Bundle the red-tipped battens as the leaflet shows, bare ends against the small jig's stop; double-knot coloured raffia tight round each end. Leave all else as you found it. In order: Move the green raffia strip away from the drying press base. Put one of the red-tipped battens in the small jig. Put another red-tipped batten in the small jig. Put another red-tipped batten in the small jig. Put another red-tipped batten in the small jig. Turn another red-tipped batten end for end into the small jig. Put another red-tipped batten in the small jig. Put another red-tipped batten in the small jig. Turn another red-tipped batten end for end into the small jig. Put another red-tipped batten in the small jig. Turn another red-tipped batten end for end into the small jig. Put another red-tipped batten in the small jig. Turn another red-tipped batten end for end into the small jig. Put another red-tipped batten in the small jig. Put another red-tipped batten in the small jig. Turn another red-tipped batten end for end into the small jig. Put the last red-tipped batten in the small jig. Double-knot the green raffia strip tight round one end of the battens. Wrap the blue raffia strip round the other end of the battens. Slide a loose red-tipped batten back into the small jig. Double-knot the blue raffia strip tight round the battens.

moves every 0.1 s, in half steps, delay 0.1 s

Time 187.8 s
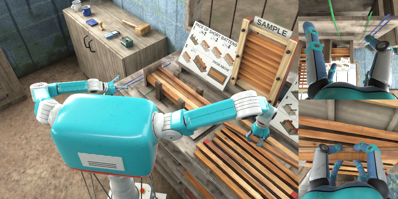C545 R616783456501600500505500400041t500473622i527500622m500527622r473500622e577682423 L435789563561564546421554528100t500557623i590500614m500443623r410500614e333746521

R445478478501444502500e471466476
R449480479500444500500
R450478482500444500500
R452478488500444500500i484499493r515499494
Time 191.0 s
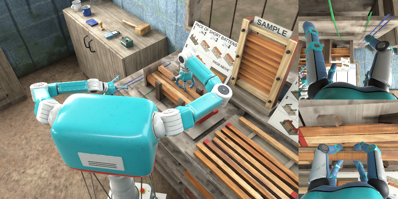C545 R535771548501600499516501599040t500473622i527500622m500527622r473500622e571730485 L435789563561564546421554528100t500557623i590500614m500443623r410500614e333746521

R474540531i484497494m501484494r515497494e473514526
R485530519i484497494m501484494r515497494
R492514509502500499500i484497494m501484494r515497494
Ri484497494m501484494r515497494
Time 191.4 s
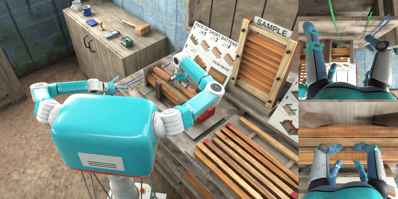C545 R530780555500600500513500599041t500473622i527500622m500527622r473500622e564734492 L435789563561564546421554528100t500557623i590500614m500443623r410500614e333746521

Ri484497494m501484494r515497494
Ri484497494m501484494r515497494
Ri484497494m501484494r515497494
Ri484497494m501484494r515497494
Ri484497494m501484494r515497494
R499498496i484497494m501484494r515497494
Ri484497494m501484494r515497494
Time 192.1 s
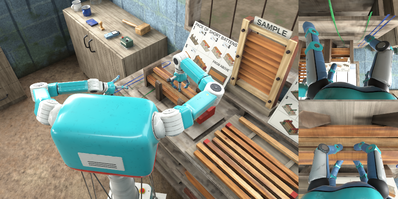C545 R530780555500600500513500599041t500473622i527500622m500527622r473500622e563734492 L435789563561564546421554528100t500557623i590500614m500443623r410500614e333746521

Ri484497494m501484494r515497494
Ri484497494m501484494r515497494
Ri484497494m501484494r515497494
R495504504i484497494m501484494r515497494
R485522518i484497494m501484494r515497494
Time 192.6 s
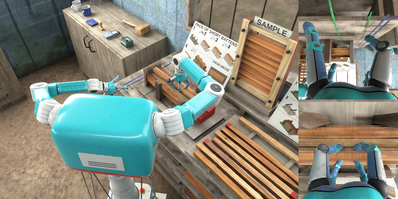C545 R530780555500600500513500599041t500473622i527500622m500527622r473500622e563734492 L435789563561564546421554528100t500557623i590500614m500443623r410500614e333746521

R480530521500498500500i484497494m501484494r515497494
R487526513i484497494m501484494r515497494
R495516504i484497494m501484494r515497494
R496508501i484497494m501485494r515497494
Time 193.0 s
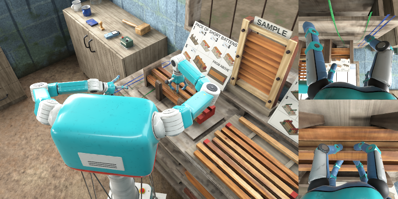C545 R527787559500600500513500599041t500473622i527500622m500527622r473500622e559737495 L435789563561564546421554528100t500557623i590500614m500443623r410500614e333746521

Ri484497493m501485493r515497494
R496500501i484497494m501485494r515497495
Ri484497493m501485494r515497494
Ri484497493m501485494r515497494
Ri484497493m501485494r515497494
R496500501t500505499i492498498m501492498r508498498
Rt500500501i500500501m500499500r500500501
Rt500499500i501500500m500501500r499500500
